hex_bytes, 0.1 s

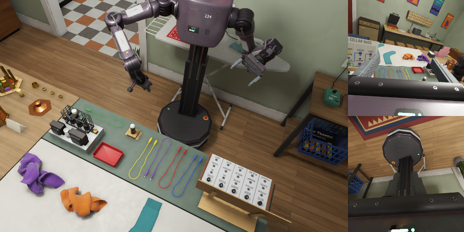R -97 1108 1021, 26 92 28, -82 7 56, 26. L 385 787 847, -72 7 -69, -68 -25 69, 110. Base. Camera 1277, 5 80 59, 100 -7 0

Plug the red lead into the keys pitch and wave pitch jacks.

80980B8387D67B183DC2F7FF7FA802800800800000800800800
